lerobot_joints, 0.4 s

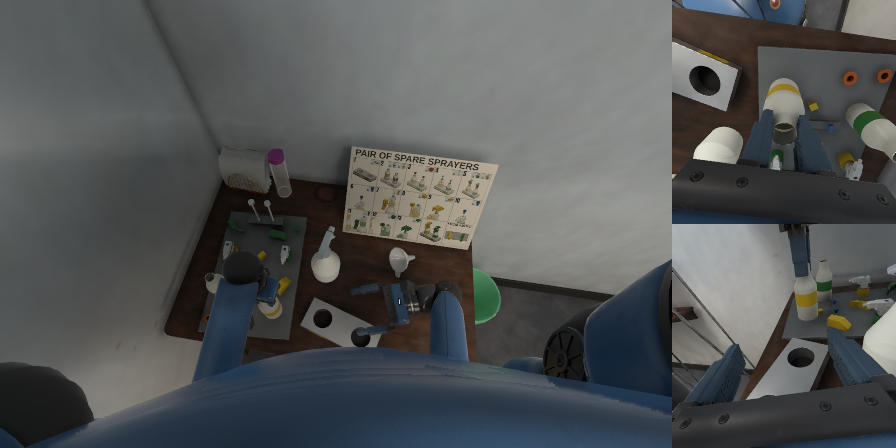R joints 22 -10 70 67 -104 55, 284 -84 146, -3 98 -21, 100 3 -1, 94. L joints -14 -15 113 0 -97 -4, 334 154 168, 1 0 -100, 31 95 0, 27. Torso joints 843. Base. Camera 95 -6 990, 47 -5 -88, -10 -100 0
{"right_j1.pos": 22.4, "right_j2.pos": -10.4, "right_j3.pos": 70.2, "right_j4.pos": 67.1, "right_j5.pos": -104.0, "right_j6.pos": 54.8, "right_grip.pos": 100, "left_j1.pos": -13.8, "left_j2.pos": -15.3, "left_j3.pos": 112.6, "left_j4.pos": 0.0, "left_j5.pos": -97.0, "left_j6.pos": -4.2, "left_grip.pos": 28, "t1.pos": 843.3, "forward.pos": 0.0, "left.pos": 0.0, "turn_left.pos": 0.0}

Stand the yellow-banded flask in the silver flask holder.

{"right_j1.pos": 22.4, "right_j2.pos": -10.4, "right_j3.pos": 70.2, "right_j4.pos": 67.1, "right_j5.pos": -104.0, "right_j6.pos": 54.8, "right_grip.pos": 100, "left_j1.pos": -30.6, "left_j2.pos": -12.7, "left_j3.pos": 116.0, "left_j4.pos": 0.2, "left_j5.pos": -103.2, "left_j6.pos": -1.3, "left_grip.pos": 22, "t1.pos": 843.3, "forward.pos": 0.0, "left.pos": 0.0, "turn_left.pos": 0.0}
